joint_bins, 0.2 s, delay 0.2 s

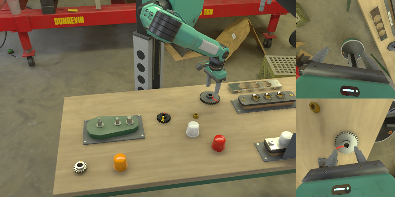R joints -61 135 41 128 -91 56 10, 441 -232 72, 1 0 -100, -90 44 0, 56. L joints 114 56 -87 118 -68 103 -115, 463 256 337, 0 0 -100, 0 -100 0, 110. Torso joints 661. Base. Camera 871 -1332 966, -46 61 -65, 80 60 0

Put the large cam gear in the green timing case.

121 131 125 127 118 122 134 130 128 128 128 128 128 128 128 255 128 128 128 128
